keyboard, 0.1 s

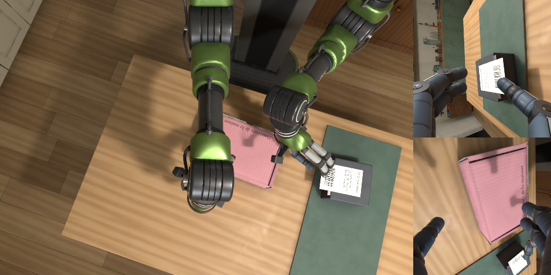R 23 761 48, 22 91 35, 45 -41 79, 105, tips 0 -61 146, 12 61 147, -12 60 147. L 287 776 73, 66 45 -61, -37 89 26, 40, tips 0 29 146, 12 -28 146, -12 -28 147. Base. Camera 933, 0 98 19, 100 0 0

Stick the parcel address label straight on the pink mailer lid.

L> d3 f13 s3 q3 j1
